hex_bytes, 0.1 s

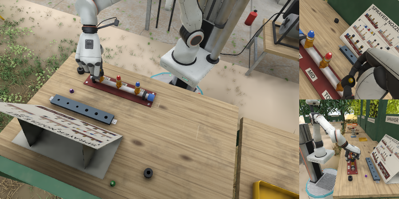R -186 678 590, 2 100 1, 2 1 -100, 14, tips 24 40 154, 25 90 156, 9 62 97, -14 57 87, -30 58 78. Camera 767, 8 83 55, 100 -9 0

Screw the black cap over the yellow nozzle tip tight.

8017FB8007FF80C9C7FFF7FC8157FB8007F17FA8008007EB8018027EF8008057F2
